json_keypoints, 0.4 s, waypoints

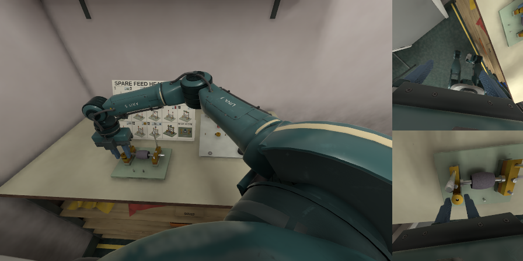R 538 -67 921, -1 1 -100, -61 -80 0, 31. L 305 178 1165, 0 0 -100, 0 -100 0, 110. Base. Head -42 40. Camera 92 -57 1331, 57 -51 -64, -67 -74 0
{"right": {"points": [539.1, -68.4, 1041.4, 553.0, -46.9, 921.4, 522.1, -87.5, 921.4]}, "left": {"points": [305.0, 177.7, 1284.5, 305.2, 112.5, 1164.6, 304.9, 242.5, 1164.4]}, "base": [0.0, 0.0, 0.000], "head": [-0.735, 0.697]}

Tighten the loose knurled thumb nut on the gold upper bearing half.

{"right": {"points": [538.3, -72.0, 1041.3, 531.7, -45.8, 921.7, 542.3, -95.7, 921.0]}, "left": {"points": [304.9, 177.5, 1284.5, 305.2, 112.3, 1164.6, 304.9, 242.3, 1164.4]}, "head": [-0.732, 0.698]}
